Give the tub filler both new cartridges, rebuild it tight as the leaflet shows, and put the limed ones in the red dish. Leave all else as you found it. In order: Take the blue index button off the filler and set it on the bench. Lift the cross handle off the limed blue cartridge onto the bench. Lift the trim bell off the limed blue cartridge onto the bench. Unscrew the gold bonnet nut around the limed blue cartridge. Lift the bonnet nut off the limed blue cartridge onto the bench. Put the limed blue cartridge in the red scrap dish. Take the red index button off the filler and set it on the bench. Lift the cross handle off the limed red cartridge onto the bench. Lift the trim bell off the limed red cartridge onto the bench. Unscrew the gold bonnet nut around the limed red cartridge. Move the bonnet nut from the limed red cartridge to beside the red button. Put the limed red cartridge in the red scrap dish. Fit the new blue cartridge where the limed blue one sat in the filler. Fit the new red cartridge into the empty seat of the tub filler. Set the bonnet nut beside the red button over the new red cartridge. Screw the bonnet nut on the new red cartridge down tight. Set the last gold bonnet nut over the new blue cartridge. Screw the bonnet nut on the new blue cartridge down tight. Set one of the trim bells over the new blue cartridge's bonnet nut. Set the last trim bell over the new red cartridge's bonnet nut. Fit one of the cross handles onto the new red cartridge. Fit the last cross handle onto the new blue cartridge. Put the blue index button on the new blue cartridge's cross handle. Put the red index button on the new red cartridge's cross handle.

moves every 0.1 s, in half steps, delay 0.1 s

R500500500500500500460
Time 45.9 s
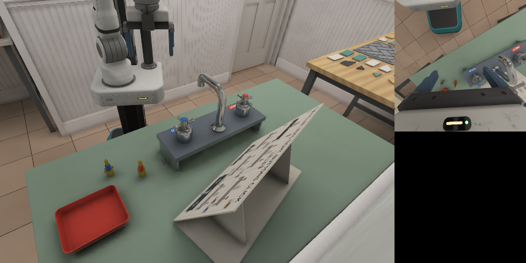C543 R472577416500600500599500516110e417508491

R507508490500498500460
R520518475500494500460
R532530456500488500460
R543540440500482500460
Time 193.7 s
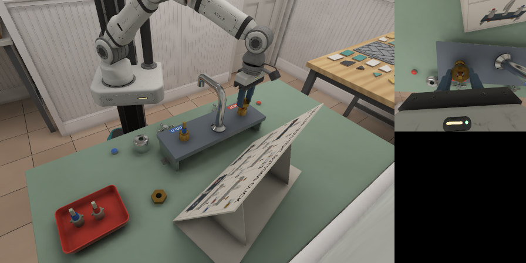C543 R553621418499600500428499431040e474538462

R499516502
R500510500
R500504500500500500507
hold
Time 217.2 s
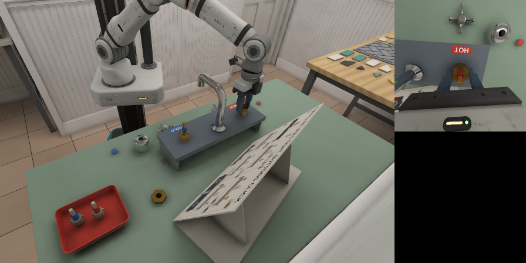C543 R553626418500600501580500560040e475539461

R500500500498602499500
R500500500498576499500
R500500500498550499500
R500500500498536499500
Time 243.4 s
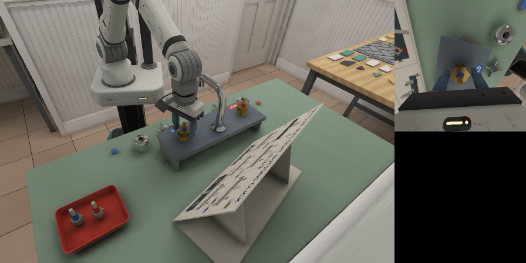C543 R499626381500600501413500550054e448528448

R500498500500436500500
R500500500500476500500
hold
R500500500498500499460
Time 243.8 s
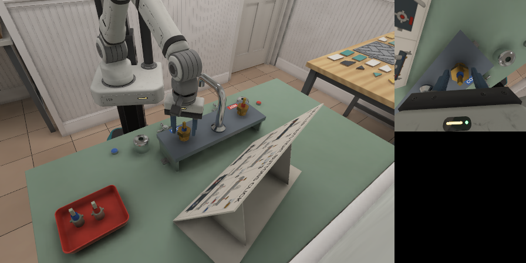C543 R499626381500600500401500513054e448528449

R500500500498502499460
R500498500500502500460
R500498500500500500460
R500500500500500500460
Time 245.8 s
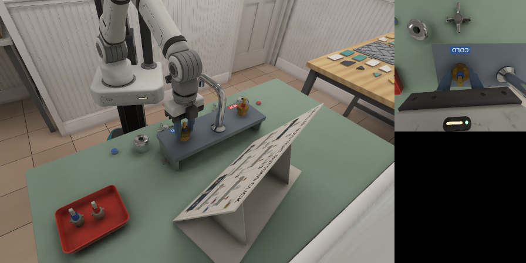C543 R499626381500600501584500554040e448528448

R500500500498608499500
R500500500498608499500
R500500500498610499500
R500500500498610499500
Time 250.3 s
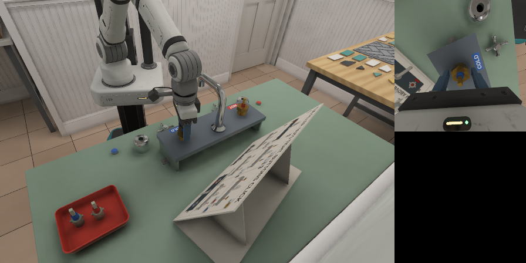C543 R499626381500600500466500594054e448528449

hold
R500498500500500500460
R500498500500500500460
R500500500500500500460
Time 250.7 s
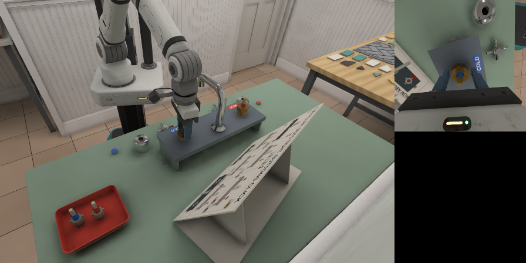C543 R499626381500600500462500592054e448528449

R500500500500502500460
R500500500500500500460
R500500500500500500500
hold
hold
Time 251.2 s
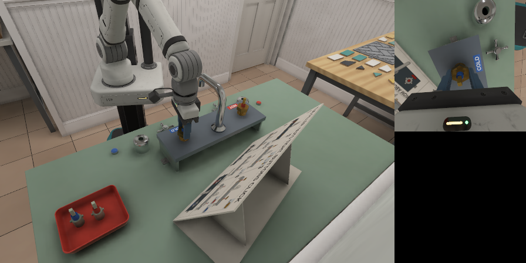C543 R499626381500600500462500593040e448528449

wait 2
R500500500500544500500
R500500500500590500500
R500500500500608500500
R500500500500608500500
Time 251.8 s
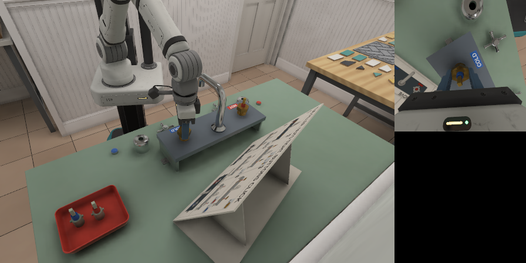C543 R499626381500600500483500599040e448528449

R500500500498608499500
R500500500498608499500
R500500500498608499500
R500500500498608499500
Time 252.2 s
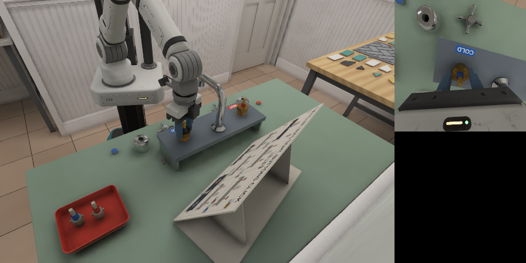C543 R499626381500600500567500575040e448528448

R500500500498608499500
R500500500498608499500
R500500500498608499500
R500500500498604499500
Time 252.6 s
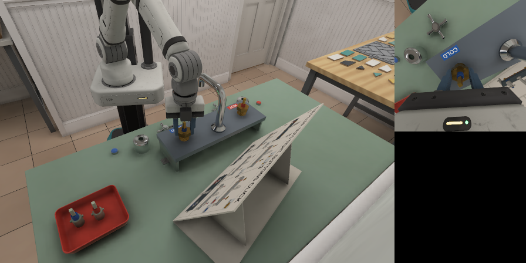C543 R499626381500600501600500504040e448528448

R500500500498578499500
R500500500498548499500
R498500499498534501500
R498500499498532501500
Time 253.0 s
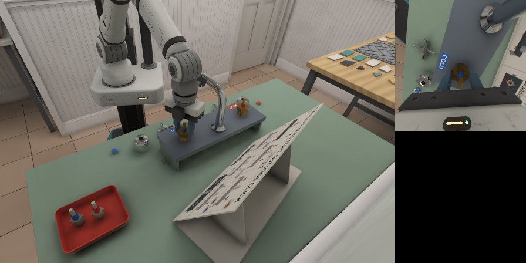C543 R499626381500600501586500449040e448528448

R498500499500532500500
R498500499500532500500
R498500499500532500500
R498500499500532500500
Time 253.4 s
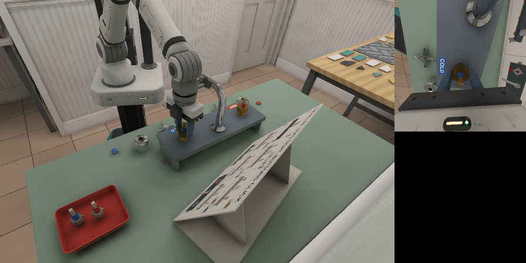C543 R499626381500600500571500430040e448528448

R498500499500532500500
R498500499500532500500
R498500499500532500500
R498500499500532500500
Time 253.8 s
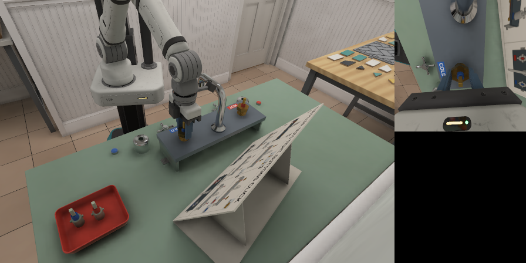C543 R499626381500600500553500415040e448528448

R498500499500532500500
R498500499500532500500
R498500499500530500500
R498500499500530500500
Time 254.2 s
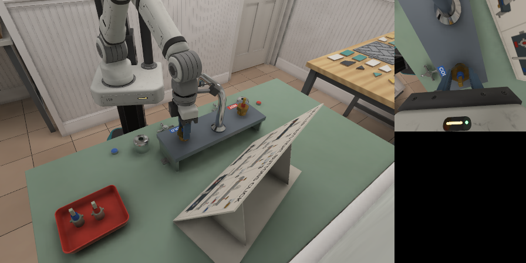C543 R499626381500600500531500405040e448528448

R498500499500532500500
R498500499500532500500
R498500499499532502500
R498500499500532500500
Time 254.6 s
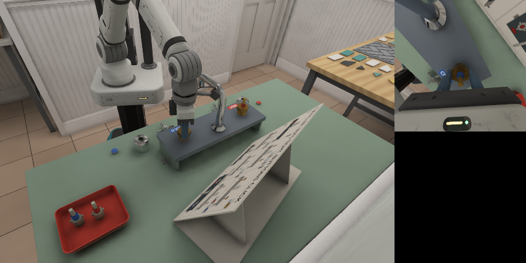C543 R499626381500600500508500400040e448528448

R498500499500532500500
R498500499499532502500
R498500499499534502500
R498500499500534500500
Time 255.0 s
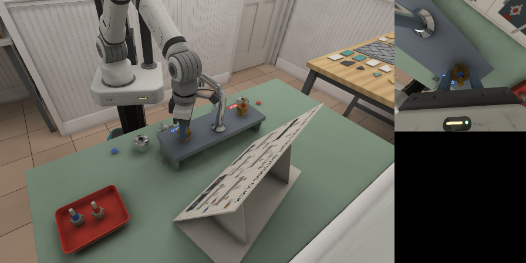C543 R499626381500600500486500401040e448528448

R500500500500528500500
R500500500500520500500
R500500500500498500500
hold
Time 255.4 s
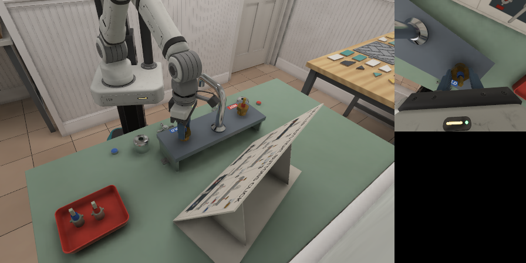C543 R499626381500600501470501404040e448528448

hold
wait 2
R500500500500496500519
hold
hold
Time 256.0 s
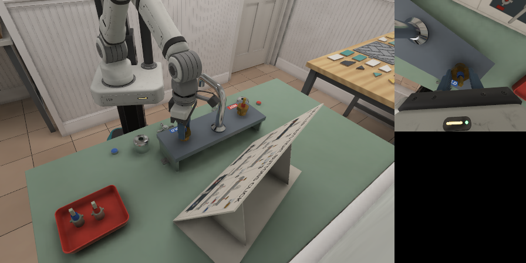C543 R499626381500600501472501404040e448528448

hold
hold
hold
hold
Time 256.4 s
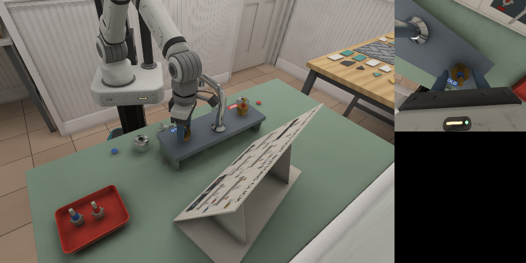C543 R499627381500600501473501404059e448528448

hold
R496484501500498500516
R491470501500492500500
R478474504500474500500
R463490503500454500500
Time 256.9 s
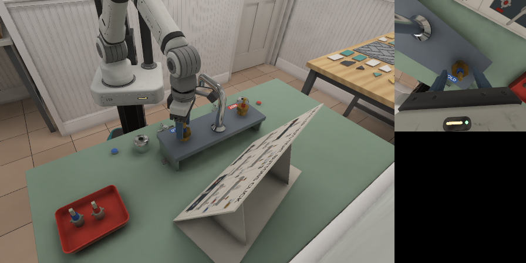C543 R498623382500600500478500402067e447527449

R455500505500438500500
R453504504500428500500
R456504506500422500500
R459506504500422500500
